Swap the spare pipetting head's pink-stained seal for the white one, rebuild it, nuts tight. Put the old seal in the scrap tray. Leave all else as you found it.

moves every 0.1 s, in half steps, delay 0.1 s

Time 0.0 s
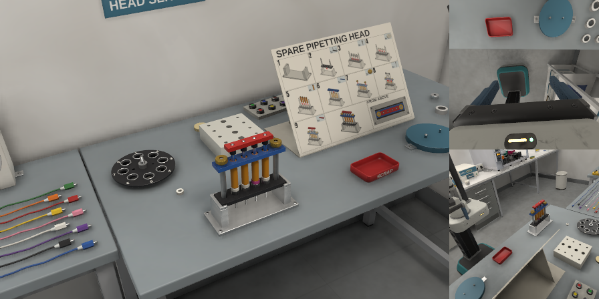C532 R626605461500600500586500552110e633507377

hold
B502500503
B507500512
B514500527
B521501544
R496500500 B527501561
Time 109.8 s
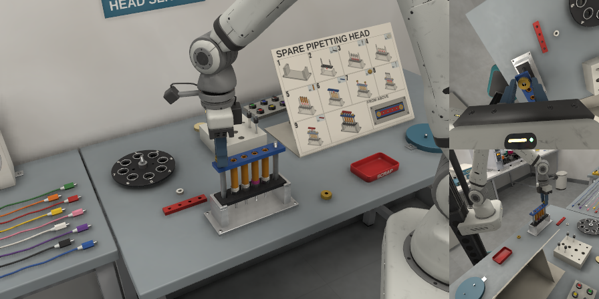C532 R491627441500600500500500600032e554512403

R500500500500620500500
R500500500498620501500
R500500500498620501500
R500500500500620500500
R500498500499620498500
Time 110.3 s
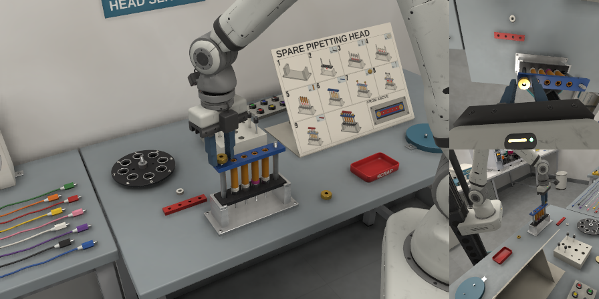C532 R491627441500600500586500550032e554512403

R500498500500620500500
R500500500500620500500
R500500500500620500500
R500500500500620500500
R500500500500622500500
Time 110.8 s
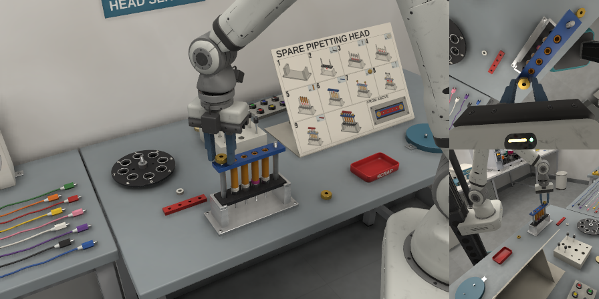C532 R491627441501600500587499451032e554512403

R502500499500622500500
R500500500500620500500
R500498500501620502500
R500498500501612502500
R500500500500574500500
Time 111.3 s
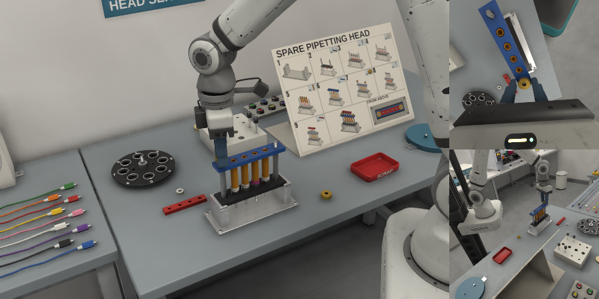C532 R491627441500600500502500400032e554512403

R500500500500532500500
R500500500500506500500
R502498499500500500487
hold
hold
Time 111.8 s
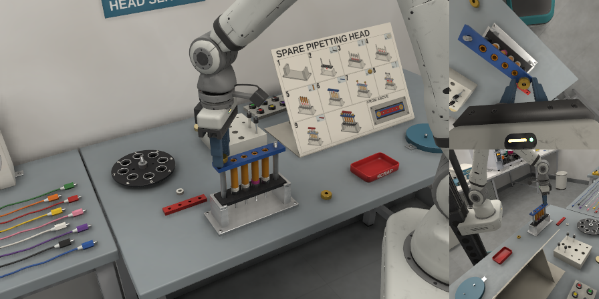C532 R491627441500600500469500405032e554512403

hold
hold
R500500500500500500493
R500500500500500500504
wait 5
R500500500500454500500
R500500500500406500500
R500500500500380500500
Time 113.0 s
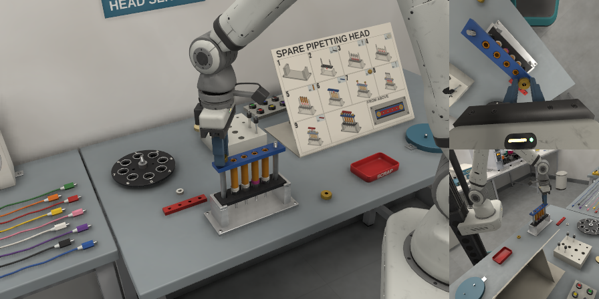C532 R491627441500600500488500401024e554512403

R500500500500380500500
R500500500500380500500
R500500500500380500500
R500500500500380500500
R500500500500380500500
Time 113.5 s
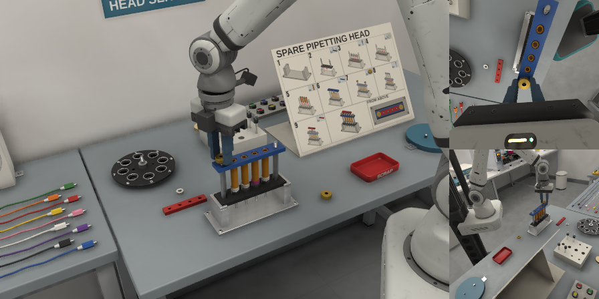C532 R491627441500600500579500439024e554512403

R500500500500380500500
R500500500500378500500
R500500500500378500500
R500500500500380500500
R500500500500380500500
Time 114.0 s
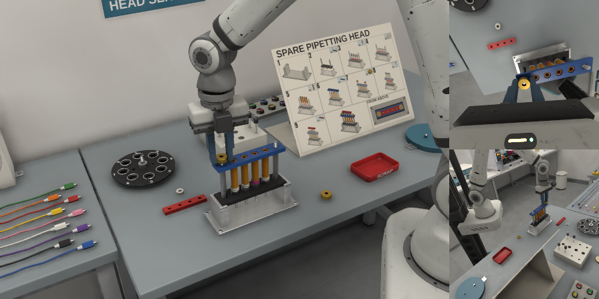C532 R491627441500600500593500538024e554512403

R500500500500380500500
R502500499500378500500
R502500499500380500500
R502500499500380500500
R500500500500380500500
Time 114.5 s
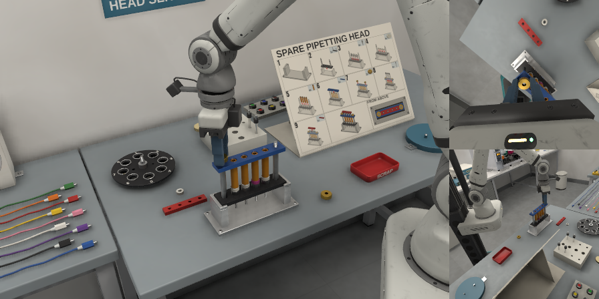C532 R491627441500600500515500599024e554512403

R500500500500378500500
R501500502500378500500
R501500502500380500500
R501500502500380500500
R501500502500380500500
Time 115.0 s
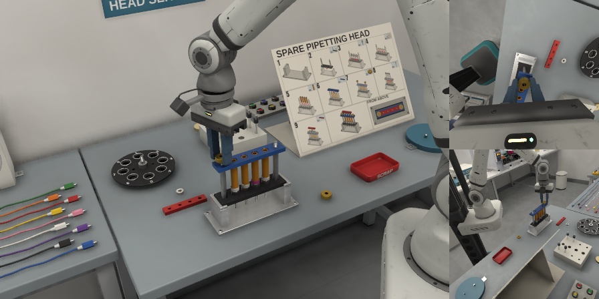C532 R491627441501600500422501562024e554512403

R500500500501380502500
R500500500501380502500
R500500500500378500500
R500500500500378500500
R500500500500388500510
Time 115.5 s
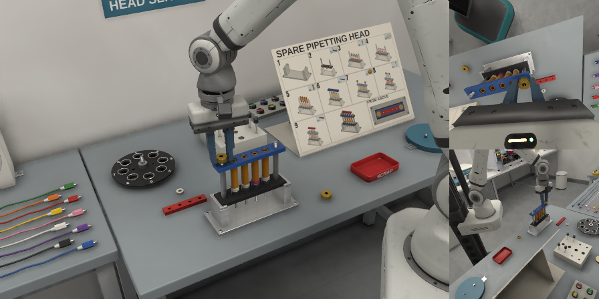C532 R491627441501600500407500464024e554512403

R498500501500426500508
R498500501500468500500
hold
R502500499500508500500
R502500499500546500500
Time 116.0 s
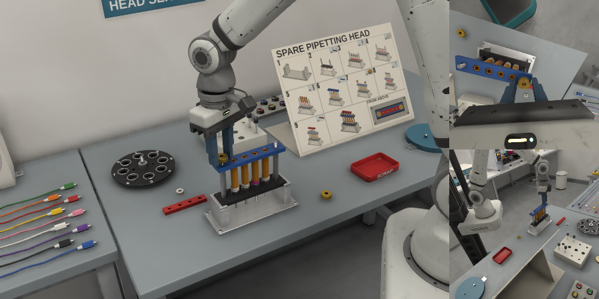C532 R491627441500600500431500428032e554512403

R500500500500586500500
R500498500500610500500
R500500500500614500500
R500500500500614500500
R500500500500614500500
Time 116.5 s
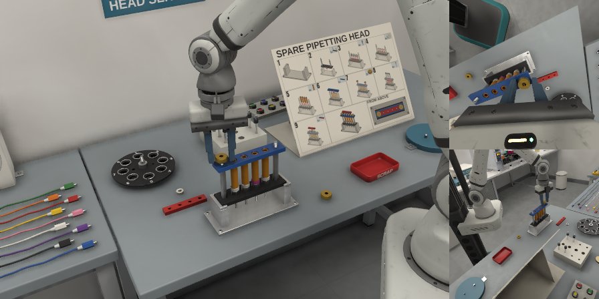C532 R491627441500600500400500497032e554512403

R500498500500614500500
R500500500500616500500
R500500500500616500500
R500500500500614500500
R500498500500614500500
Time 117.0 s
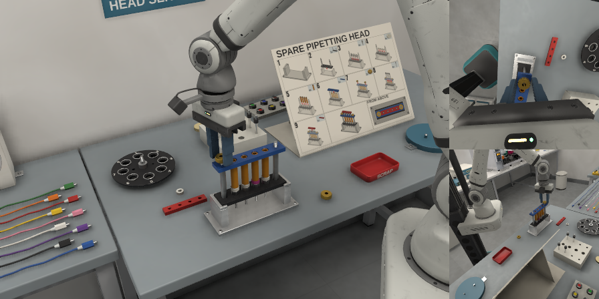C532 R491627441500600500443500582032e554512403

R500500500500614500500
R500500500500616500500
R500500500500616500500
R502500499500616500500
R500500500498614501500
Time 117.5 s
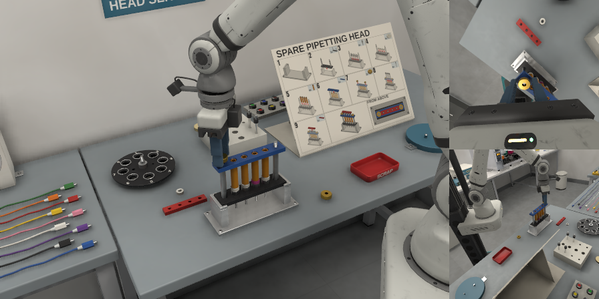C532 R491627441500600500538500592032e554512403

R500500500498614501500
R501498502500608500500
R500500500500570500500
R500500500500530500500
hold
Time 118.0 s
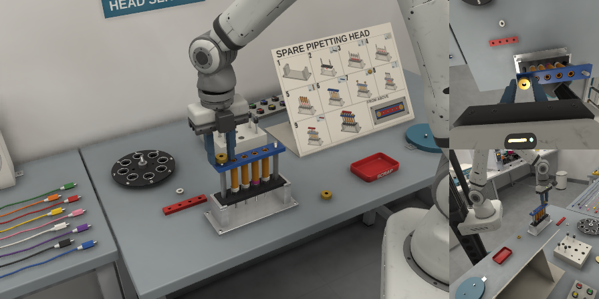C532 R491627441500600500593500537032e554512403

R500498500500500500487
R500498500
hold
hold
hold
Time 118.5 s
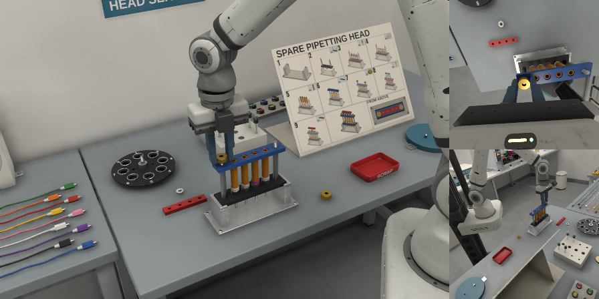C532 R491627441500600500593500536025e554512403

hold
R500500500500500500492
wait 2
R500500500500456500500
R500500500500412500500
R500500500500388500500
R500500500500386500500
R500500500500386500500
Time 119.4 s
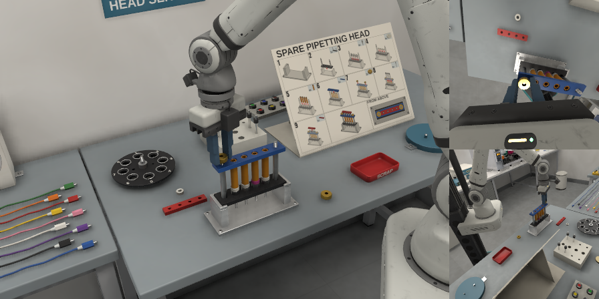C532 R491627441500600500566500575025e554512403

R500500500500386500500
R500500500500386500500
R500500500500384500500
R500500500500384500500
R501500502501386502500
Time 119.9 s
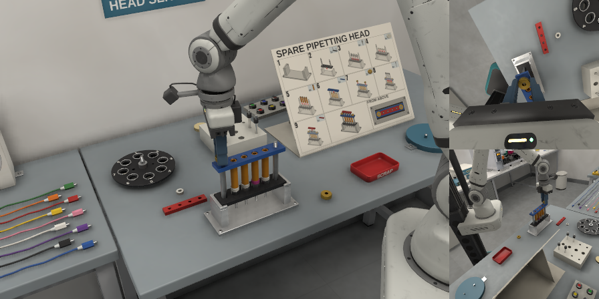C532 R491626441500600499474501597025e554512403

R501500502501386502500
R501500502500386500500
R500500500502384499500
R500500500503384501500
R500498500501384502500
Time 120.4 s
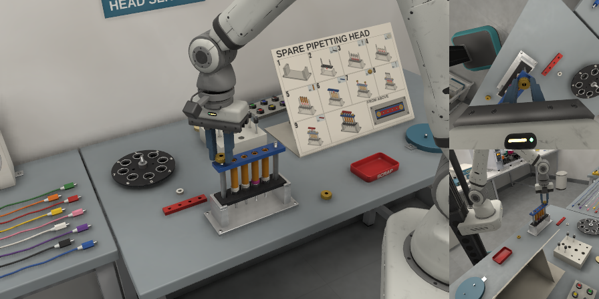C532 R491626441501600499405501531025e554512403

R500498500500386500500
R500496500500386500500
R500496500500392500500
R500496500500428500500
R500498500500470500500
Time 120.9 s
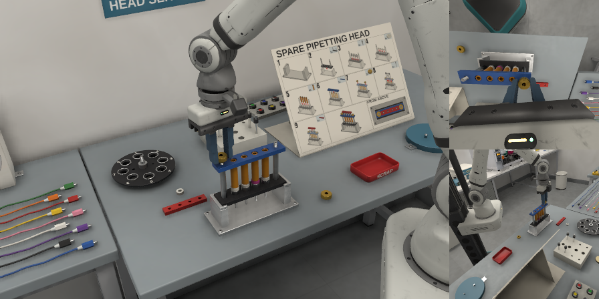C532 R491626441500600500421500438025e554512402

R500500500500494500500
hold
hold
R503478501
R512458504500504500500
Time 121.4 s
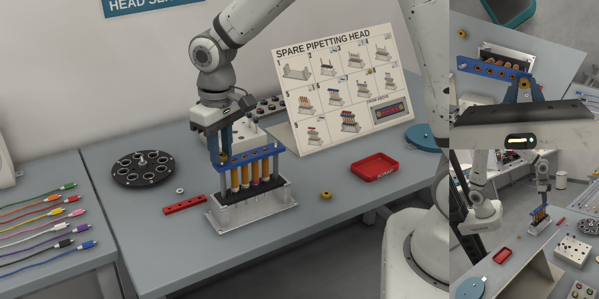C532 R491626441500600500431500428025e554512403

R536452516500522500500
R560462529500546500500
R585474542500564500500
R599480550500572500500
R607494552500576500500
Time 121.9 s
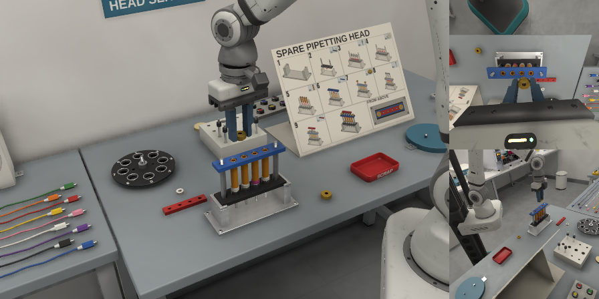C532 R504616448500600500411499455025e564508400

R605508553499576498500
R601526550501574497500
R599540550501570497500
R597554546501566497500
R590564543500564500500
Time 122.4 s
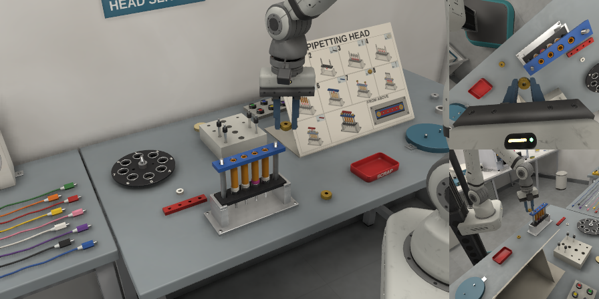C532 R529621460500600499401500516025e573507401

R578576539502562499500
R565586533502556499500
R548596524501536497500
R531602516
R516604507
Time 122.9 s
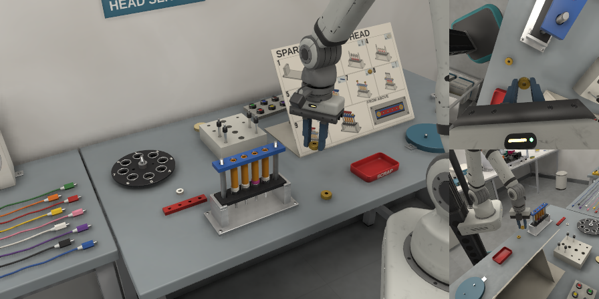C532 R545642469500600500417500556025e572510414

R506602501500500500500
R500592500
R500576500
R500550500
R500526500501500502510
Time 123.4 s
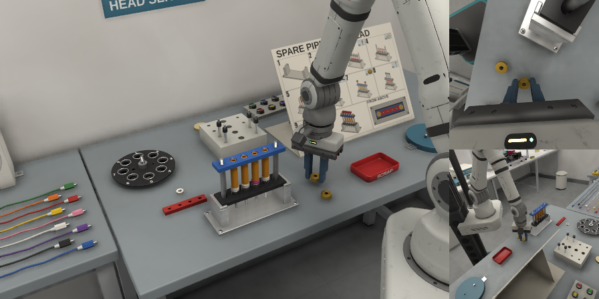C532 R546665469500600499418501557025e564521433

R500508500501500502508
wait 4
R500500500
hold
hold
R500478500
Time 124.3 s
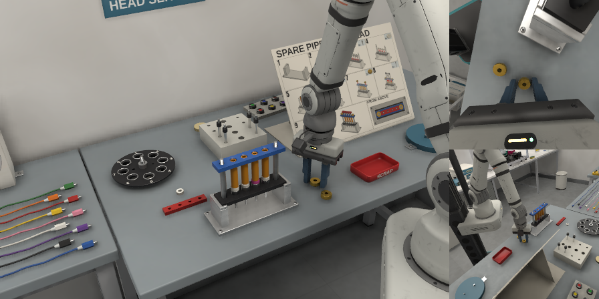C532 R546667470500600500418500557033e563523436

R500452500
R500420500
R496404498
R487394494
R475394487499504498503
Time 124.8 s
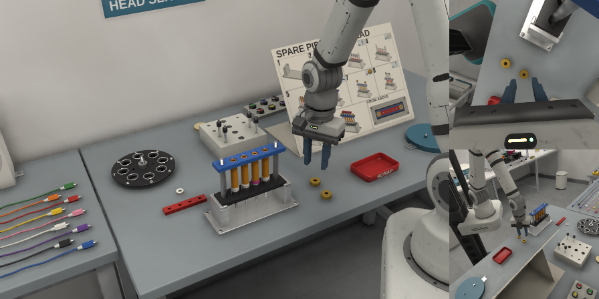C532 R546650469499600500418500557033e568516425

R461400479499514498500
R449406475500522500505
R436416469500526500500
R429424464498528501503
R418442459498530501500
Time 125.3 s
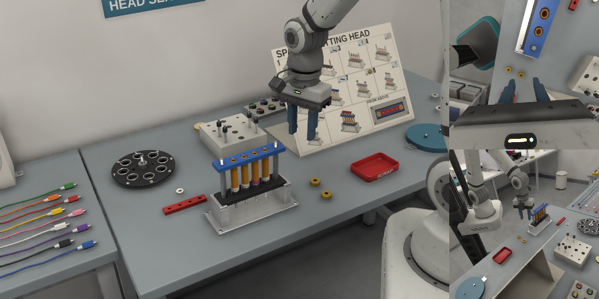C532 R534627463500600500427500569041e573508406

R412458456498532501503
R404482451500534500500
R405502453500536500500
R418522459498530501500
R436536469498524501500
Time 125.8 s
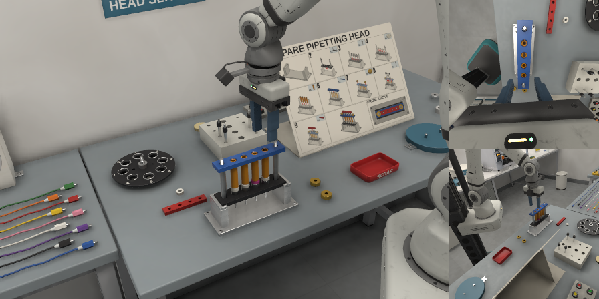C532 R512620451501600501450500586044e569507400

R463546483498514501500
R484550493498506501503
R499538498
R502520499
R502506499
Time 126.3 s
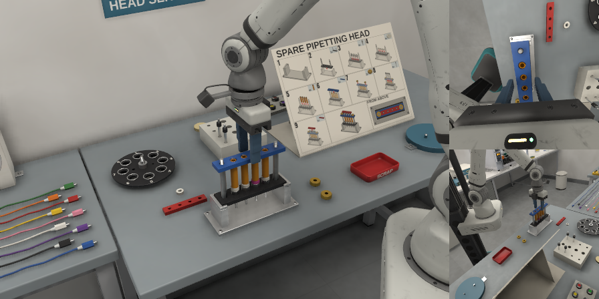C532 R505630448501600499457501590047e560510405

hold
hold
R500500500500500500479
hold
hold
hold
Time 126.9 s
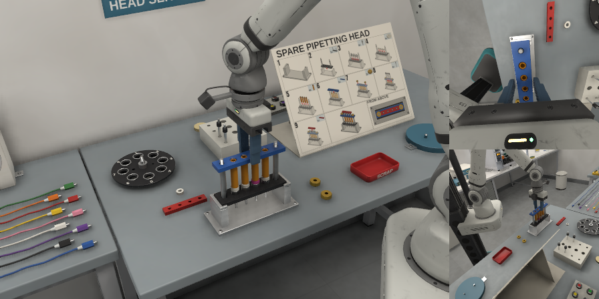C532 R506631448500600499457501590034e560511405

hold
hold
hold
R500500500500500500490
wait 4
R500478500
R499458503
R495448515
R489460532
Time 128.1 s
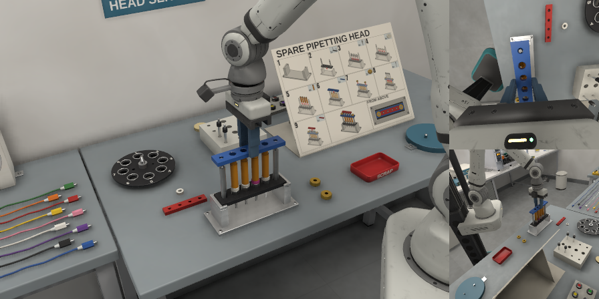C532 R506626448500600499457501590032e562510403

R476496560
R469532580
R462554591
R463558593503500501500
R465560592
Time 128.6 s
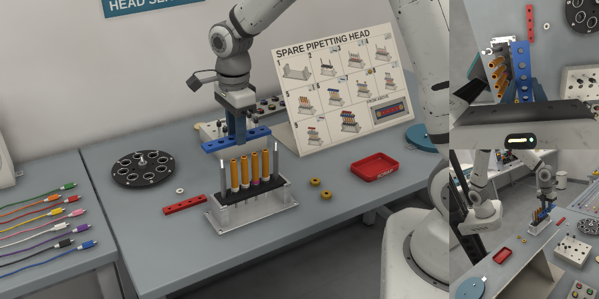C532 R498629465501600499457502590032e554515413

R467564588
R473576571
R481588549
R490598525
R495598510
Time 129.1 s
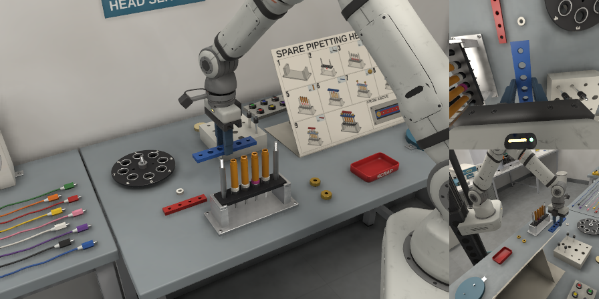C532 R491648483501600500457501590032e542529430

R498588501
R501570497
R501546497
R500524500500500500510
R500508500500500500507
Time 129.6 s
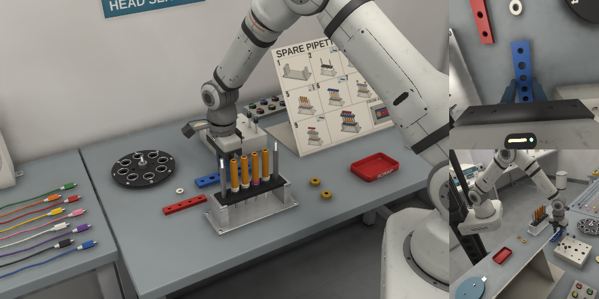C532 R491667483500600500457500590032e535539437

hold
hold
hold
hold
R500478500
R502454499
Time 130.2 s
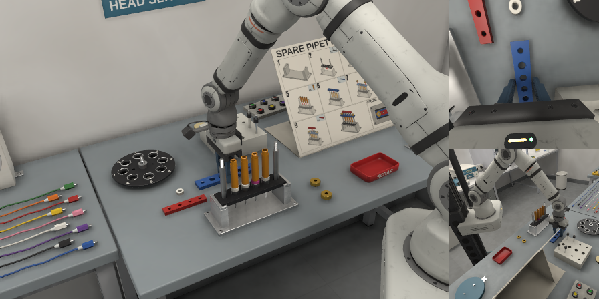C532 R491667483500600500457500590039e534540438

R502424496
R505408490
R511396479
R517398466500500500497
R523402453
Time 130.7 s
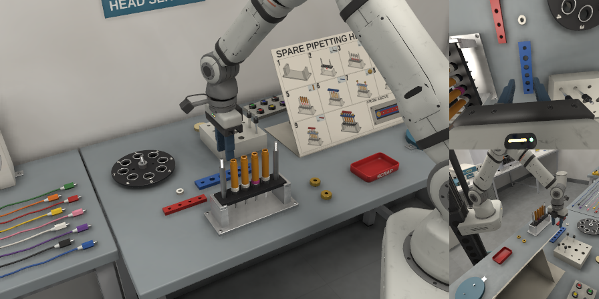C532 R492646480500600500457500590039e541530430

R528410443
R533422432
R540436424498498501496
R543460413
R545486409499500498500
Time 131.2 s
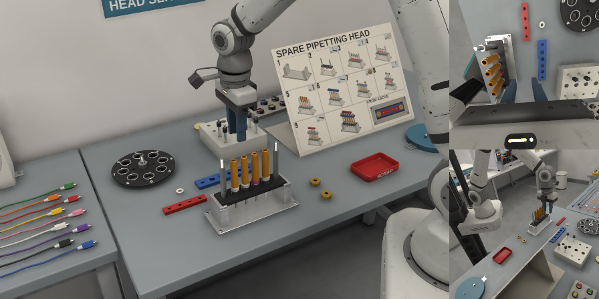C532 R501627464499600500457499590032e555515414

R538514420
R529534440
R516546469
R507548489
R500536500
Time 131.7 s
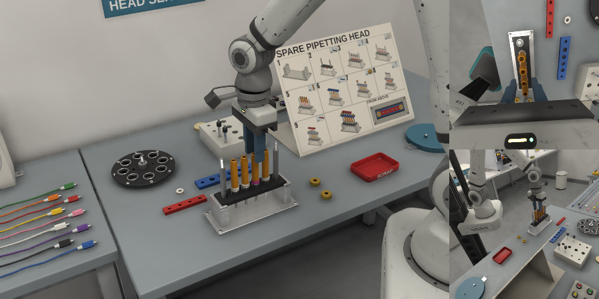C532 R508632449500600500457500590032e561510405

R500522500
hold
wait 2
R500500500500500500479
hold
hold
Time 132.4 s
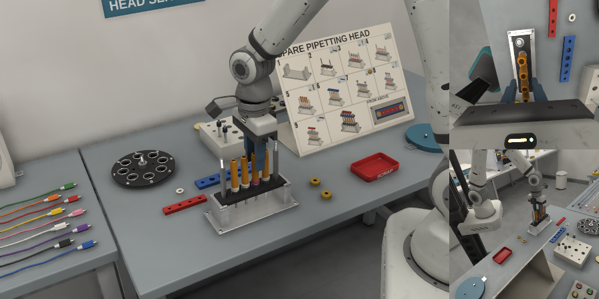C532 R509636449500600500457500590032e558512407

hold
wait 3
R500498500500500500494
R500498500500500500504
hold
hold
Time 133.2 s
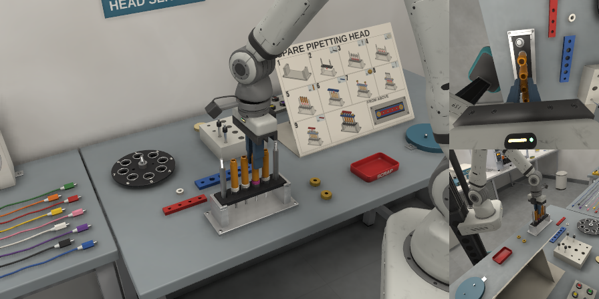C532 R509636449500600500457500590015e558512407

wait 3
R500478500
R499458503
R500446512500508500500
R499452522500520500500
R498468534500546500500
R497482544500572500500
